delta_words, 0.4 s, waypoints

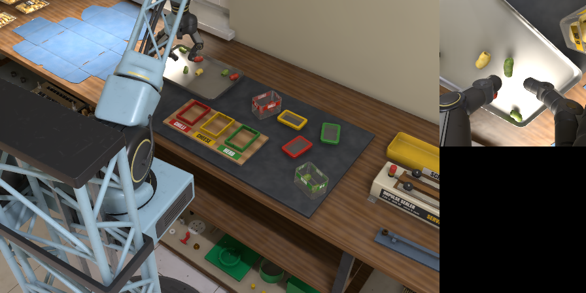R -136 1035 1517, 0 100 -1, -100 0 4, 33, tips 0 -29 176, 30 123 158, 0 27 178, -30 125 157. Base. Camera 1119, 0 70 71, 100 0 0

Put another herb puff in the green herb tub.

R right 5 down 47 near 9 cw 2 tipright 1t500500500i500502498m500500500r500500500 B500500500
